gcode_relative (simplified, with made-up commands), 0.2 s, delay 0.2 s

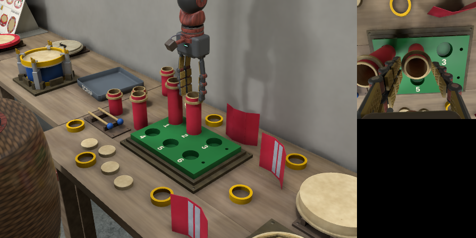R 664 34 183, 0 -1 -100, 15 -99 1, 57. Base. Camera 12 -890 732, 47 73 -50, 83 -55 -2

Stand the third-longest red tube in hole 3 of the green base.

G91 G1 X-0.1 Y0.8 Z9.2 A0.0 B0.0 C0.0 S59.3
